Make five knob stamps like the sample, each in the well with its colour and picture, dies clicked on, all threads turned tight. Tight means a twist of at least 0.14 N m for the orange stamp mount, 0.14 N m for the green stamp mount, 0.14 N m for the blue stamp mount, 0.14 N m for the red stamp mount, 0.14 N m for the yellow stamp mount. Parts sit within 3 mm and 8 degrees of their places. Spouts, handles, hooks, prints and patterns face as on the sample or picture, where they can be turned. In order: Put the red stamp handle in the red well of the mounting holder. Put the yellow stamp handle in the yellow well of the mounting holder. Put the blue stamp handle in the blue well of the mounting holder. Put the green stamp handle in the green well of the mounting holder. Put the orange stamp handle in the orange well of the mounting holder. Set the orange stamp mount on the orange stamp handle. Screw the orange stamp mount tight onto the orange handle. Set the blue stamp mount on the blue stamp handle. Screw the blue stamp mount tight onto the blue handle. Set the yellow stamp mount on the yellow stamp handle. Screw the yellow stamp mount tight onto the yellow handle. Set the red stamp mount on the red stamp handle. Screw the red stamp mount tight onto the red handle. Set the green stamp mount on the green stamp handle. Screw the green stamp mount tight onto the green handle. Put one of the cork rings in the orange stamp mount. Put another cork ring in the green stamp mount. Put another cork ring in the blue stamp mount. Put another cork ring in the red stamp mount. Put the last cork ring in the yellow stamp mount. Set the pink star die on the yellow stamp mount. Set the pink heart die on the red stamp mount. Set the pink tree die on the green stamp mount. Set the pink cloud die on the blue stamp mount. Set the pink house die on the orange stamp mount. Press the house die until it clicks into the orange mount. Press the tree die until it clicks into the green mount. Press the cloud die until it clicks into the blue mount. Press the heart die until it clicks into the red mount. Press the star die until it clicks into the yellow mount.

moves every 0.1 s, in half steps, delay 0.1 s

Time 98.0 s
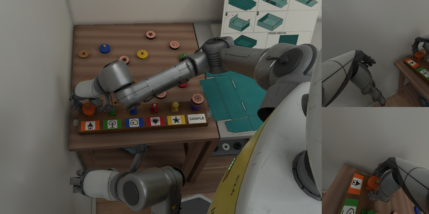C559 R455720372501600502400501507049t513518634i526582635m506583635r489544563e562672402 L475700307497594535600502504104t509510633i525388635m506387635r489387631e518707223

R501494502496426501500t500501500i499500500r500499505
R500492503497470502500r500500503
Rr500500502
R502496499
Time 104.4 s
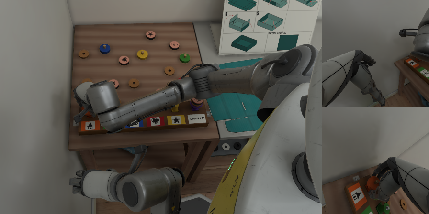C559 R455720372501600502423500564042t514522634i526579636m507580636r489546561e556684387 L475700306497594535600502504104t509510633i525388635m506387635r489387631e518707223

R503496500497384500500t499496500i500504500m500504500r500499502e550418606
R502496499498384501500r500499505
R502496499496384501500m500502500r500499506
R503496500496388501500i499500500r500499506
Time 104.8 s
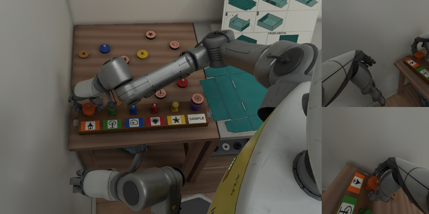C559 R455720372501600502400501497049t513518634i526583636m507584636r489544565e562671403 L475700307497594535600502504104t509510633i525388635m506387635r489387631e518707223

R501492504497426502500r500499505
R500492503497470502500
R502496499497494500500r500500502
hold
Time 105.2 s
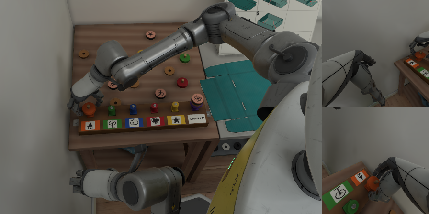C559 R455720373500600500411500455049t513518634i525583636m507584636r489543571e559654413 L475700307497594535600502504104t509510633i525388635m506387635r489387631e519707223

hold
R500498497500504500500t500501500i500498500m500498500
R500498497500506500500t501504501i500495500m500495500
R500498497500508500500i500495500m500495500
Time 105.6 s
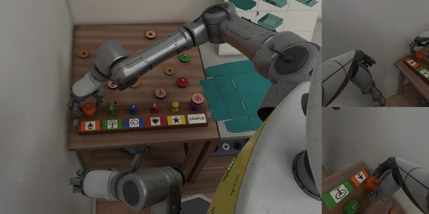C559 R455720373500600500410500456048t513518634i525582636m507583636r489544571e559654413 L475700307497594535600502504104t509510633i525388635m506387635r489387631e519707223

R500498497500514500500t501504500i500495500m500495500
R502498496500546500500t501505500i500499500m500496500
R501498494502582499500t501507499i500497499m500497499
R501498494503602500500t501517496i499492498m500493497r500500497
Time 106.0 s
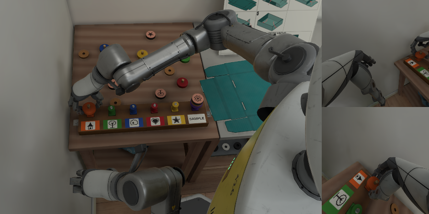C559 R455720372501600500401501487040t514522635i526578636m507578636r489544571e562664408 L475700307497594535600502504104t509510633i525388635m506387635r489387631e518707223

R500498497501606502500t502527492i499486496m500487495
R500498497501608502500t502528492i498486497m500486495r500500497
R499498496503608500500t502528492i498485496m499485495r500500497e450574404
R498498494504608499500t502528492i498485497r500500497
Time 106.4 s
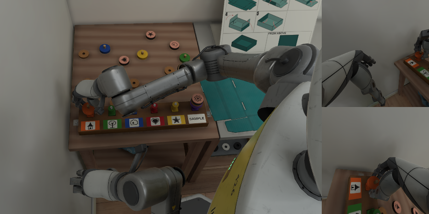C559 R455720373500600499419501558037t514524634i526577635m507578635r489544567e558682390 L475700307497594535600502504104t509510633i525388635m506387635r489387631e518707223

R498498497503604500500t502528492r500500497
R500498497504578499500t502528492r500501497e442524426
R503498498503548498500t502528492i497488497m500485495r500501497
R504498499502524499500t502527492i497488497r500501497
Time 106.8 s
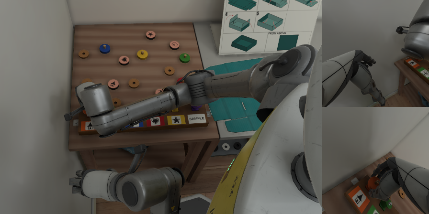C559 R454720372499600500458500591036t514524634i527574635m506578635r489544564e549688377 L475700306497594535600502504104t509510633i525388635m506387635r489387631e518707223

Rt502525493i497492498
Rt502523494m500485495r500501498
Rt501521494i497493498m500486495
Rt501516497i498495499m500489497
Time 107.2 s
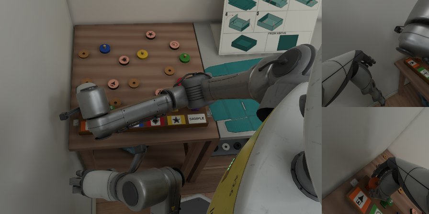C559 R454720372499600500464500593035t514525634i527574635m507579635r489545561e547689374 L475700306497594535600502504104t509510633i525388635m506387635r489387631e518707223

R506498501t500505499i499498500m500496499
R506496501t500499500i501500500m499500500r500499501
Ri500501500m500501500
R503496500
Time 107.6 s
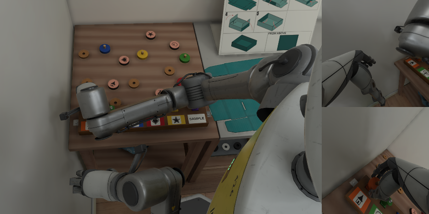C559 R455720372500600500465500594039t514522634i528575635m506580636r489545561e547689374 L475700306497594535600502504104t509510633i525388635m506387635r489387631e518707223

Rt500500499i499501500m500501500
R502492499t500498500i500502500m500503500
R502482499t499494500i499508500m500506500r500499503
R501472502500498500500t498490500i499513500m500509500r500499506
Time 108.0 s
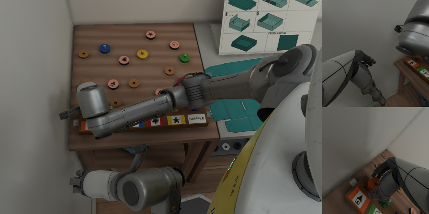C559 R455719372500600500465500594043t514521634i527578635m506582636r489545562e546689374 L475700307497594535600502504104t509510633i525388635m506387635r489387631e518707223

R502466519500492500500t498490500i499512500m500510500r500499506
R504466540500486500500t499492500i499509500m500509500r500500506
R505480570500484500500m500504500
R505494593500484500500r500500503e534472562
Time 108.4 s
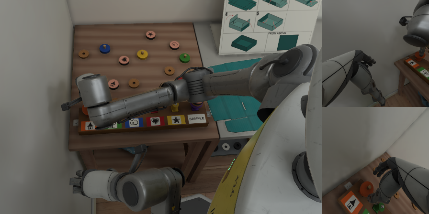C559 R455712380500600500457500590068t512509634i526592635m507594636r489544570e548686381 L475700306497594535600502504104t509510633i525388635m506387635r489387631e518707223

R506508605500482500500i500501500e541468565
R507512606500482500500e541470559
R508516603501482502500e541472552
R508516603501484502500e537470547
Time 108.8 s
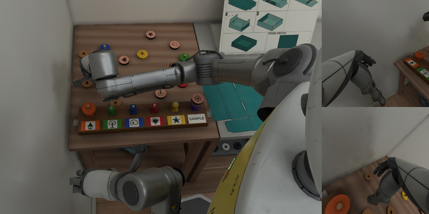C559 R456715399501600500448500585069t512509634i526593635m507594636r489543571e555681390 L475700307497594535600502504104t509510633i525388635m506387635r489387631e518707223

R508516603501484502500
R508516603501484502500
R507518602501482502500
R505518603500482503500
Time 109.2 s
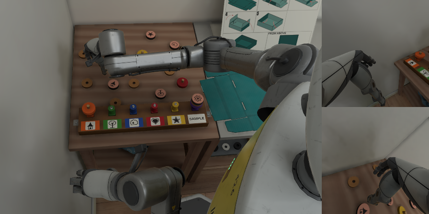C559 R458719424501600500436500577069t512509634i526593635m507594636r489543571e563673401 L475700307497594535600502504104t509510633i525388635m506387635r489387631e518707223

R506518605500484503500
R507518602501484502500
R506518595501482502500e493466526
R506518585501482502500
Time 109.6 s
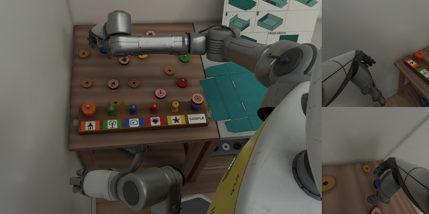C559 R458723443500600500428500570069t512509634i526593635m507594636r489543571e564668405 L475700307497594535600502504104t509510633i525388635m506387635r489387631e518707223

R505518565501484502500
R504520540501486502500
R502512519501490502500
R502502506
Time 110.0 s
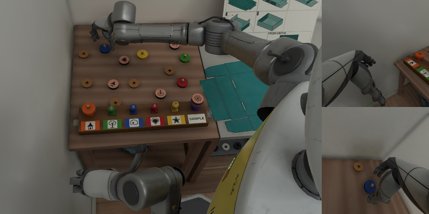C559 R459727455500600500421500561069t512509634i526593635m507594636r489543571e561663409 L475700307497594535600502504104t509510633i525388635m506387635r489387631e518707223

hold
hold
R502516496502500499500t500502500i500498500m500498500
R502534496t501505500i500495500m500495499
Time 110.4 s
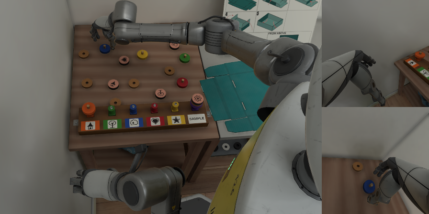C559 R459728456500600500420500561068t512509634i526593635m507594636r489543571e561663408 L475700307497594535600502504104t509510633i525388635m506387635r489387631e518707223

R500540497t501508500i500492500m500491499
R499532496501500502500t502510500i500490500m500490500
R500516497t502511500i500489500m500489500
Rt501506500i500497500m500494500
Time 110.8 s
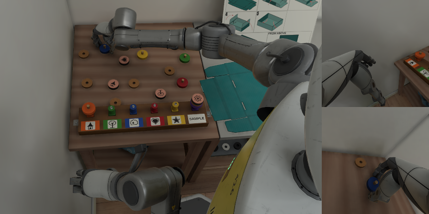C559 R459735456500600501420499560048t513517634i526582636m506582635r489543571e559666406 L475700307497594535600502504104t509510633i525388635m506387635r489387631e518707223

Rt500505499i500498499m500498499r500500499
Rt501511498i499495499m500496499r500500497
R500490497t501515498i499492499m500494499
R501478494500498500500t501514498m500495499r500500497
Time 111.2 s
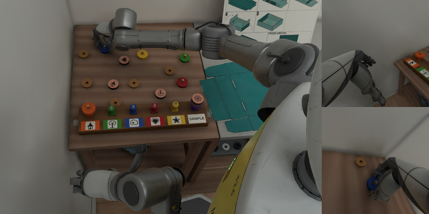C559 R459735456500600501420499560040t514522633i525578635m506579635r489543569e559666406 L475700307497594535600502504104t509510633i525388635m506387635r489387631e518707223

R508468481500486500500t501513498i500493499m500494498r500500497
R516466465501470502500t500513498i499492499m500493498r500500497
R528468445500462500500t500513498r500500497
R533468428500462500500t500513498r500501497
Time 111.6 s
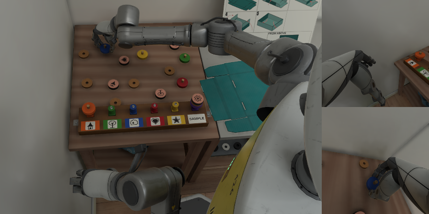C559 R461729451499600501413499549039t514523634i526578635m506578635r489544566e564664409 L475700307497594535600502504104t509510633i525388635m506387635r489387631e518707223

R535470421500462500500t500513498r500501497
R535472419499462498500t500514498r500501497e551468523
R535474419499462498500t500514498e547462524
R535474419497460500500t500514497r500501498e542464521
